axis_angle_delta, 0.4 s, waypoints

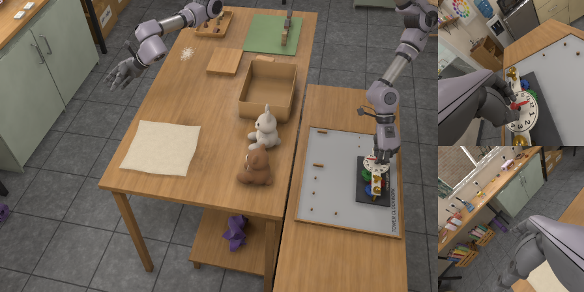R 774 -276 354, 87 -8 -49, -31 -86 -40, 96, tips 15 -12 123, 26 105 124, 5 106 125, -16 106 122, -40 102 103. L 243 543 106, -1 0 -100, -69 -72 1, 18, tips 15 -31 125, 22 -63 125, 5 -64 125, -11 -40 65, -27 -38 59. Base. Camera 1312 867 1305, -45 -50 -74, -69 72 -6

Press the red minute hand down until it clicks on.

right position: 0.0 0.0 0.0; thumb: 0.0 0.0 0.0
left position: 0.0 0.0 1.1; rotation: 0.58 0.77 -0.26 0.1; gripper: 1.8; thumb: 0.0 0.0 0.0; index: 0.0 -0.1 0.0; middle: 0.0 0.0 0.0; ring: 0.0 0.1 0.1; little: 0.0 0.0 0.1
